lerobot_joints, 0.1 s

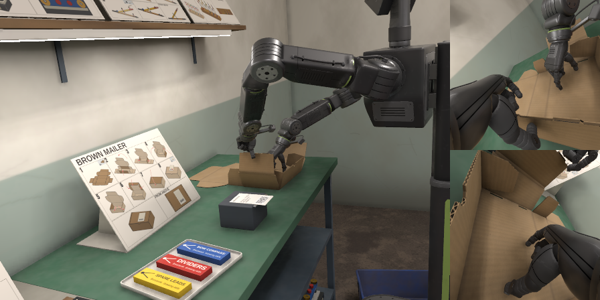R joints 66 31 -94 87 68 -36 2, 525 -30 13, 0 0 -100, 52 85 0, 48, tips 13 -2 104, 13 81 104, 5 37 63, -8 34 56, -18 33 50. L joints 114 37 -147 103 21 1 86, 539 127 128, 8 -15 -98, -65 74 -17, 32, tips 13 -9 91, 13 -70 92, 5 -37 63, -8 -34 56, -17 -33 50. Torso joints 740. Base. Camera -210 1387 517, 55 -80 -24, -83 -54 -9
{"right_j1.pos": 65.9, "right_j2.pos": 30.9, "right_j3.pos": -94.1, "right_j4.pos": 86.6, "right_j5.pos": 68.1, "right_j6.pos": -35.9, "right_j7.pos": 2.1, "right_grip.pos": 60, "right_thumb_x.pos": 13.3, "right_thumb_y.pos": -1.9, "right_thumb_z.pos": 103.9, "right_index_x.pos": 12.7, "right_index_y.pos": 80.9, "right_index_z.pos": 104.5, "right_middle_x.pos": 5.2, "right_middle_y.pos": 36.8, "right_middle_z.pos": 62.5, "right_ring_x.pos": -8.5, "right_ring_y.pos": 33.7, "right_ring_z.pos": 55.6, "right_little_x.pos": -18.3, "right_little_y.pos": 32.7, "right_little_z.pos": 50.2, "left_j1.pos": 113.6, "left_j2.pos": 37.0, "left_j3.pos": -146.7, "left_j4.pos": 102.6, "left_j5.pos": 20.6, "left_j6.pos": 0.6, "left_j7.pos": 86.0, "left_grip.pos": 39, "left_thumb_x.pos": 12.7, "left_thumb_y.pos": -8.8, "left_thumb_z.pos": 90.9, "left_index_x.pos": 13.0, "left_index_y.pos": -69.5, "left_index_z.pos": 91.9, "left_middle_x.pos": 5.2, "left_middle_y.pos": -36.6, "left_middle_z.pos": 62.6, "left_ring_x.pos": -8.0, "left_ring_y.pos": -33.7, "left_ring_z.pos": 55.5, "left_little_x.pos": -17.5, "left_little_y.pos": -32.7, "left_little_z.pos": 50.4, "t1.pos": 739.7, "forward.pos": 0.0, "left.pos": 0.0, "turn_left.pos": 0.0}

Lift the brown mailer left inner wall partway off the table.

{"right_j1.pos": 64.4, "right_j2.pos": 30.1, "right_j3.pos": -94.7, "right_j4.pos": 84.4, "right_j5.pos": 68.6, "right_j6.pos": -34.3, "right_j7.pos": 0.3, "right_grip.pos": 41, "right_thumb_x.pos": 12.7, "right_thumb_y.pos": 9.4, "right_thumb_z.pos": 103.8, "right_index_x.pos": 15.4, "right_index_y.pos": 71.2, "right_index_z.pos": 105.7, "right_middle_x.pos": 5.2, "right_middle_y.pos": 36.9, "right_middle_z.pos": 62.3, "right_ring_x.pos": -8.5, "right_ring_y.pos": 33.7, "right_ring_z.pos": 55.7, "right_little_x.pos": -17.5, "right_little_y.pos": 32.7, "right_little_z.pos": 49.5, "left_j1.pos": 111.2, "left_j2.pos": 42.4, "left_j3.pos": -147.6, "left_j4.pos": 99.8, "left_j5.pos": 13.6, "left_j6.pos": 5.0, "left_j7.pos": 87.2, "left_grip.pos": 39, "left_thumb_x.pos": 13.1, "left_thumb_y.pos": -8.6, "left_thumb_z.pos": 90.8, "left_index_x.pos": 12.6, "left_index_y.pos": -69.8, "left_index_z.pos": 92.0, "left_middle_x.pos": 5.2, "left_middle_y.pos": -35.8, "left_middle_z.pos": 62.4, "left_ring_x.pos": -8.0, "left_ring_y.pos": -34.3, "left_ring_z.pos": 55.9, "left_little_x.pos": -17.3, "left_little_y.pos": -32.7, "left_little_z.pos": 50.5, "t1.pos": 738.0, "forward.pos": 0.0, "left.pos": 0.0, "turn_left.pos": 0.0}
